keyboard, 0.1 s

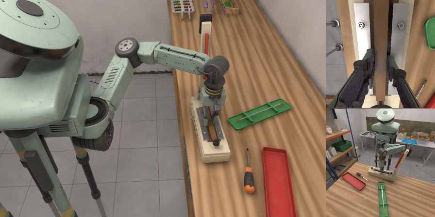R 175 806 806, 0 100 0, 100 0 8, 21. Base. Camera 889, -1 68 73, 100 1 0

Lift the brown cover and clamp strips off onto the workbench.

> x8
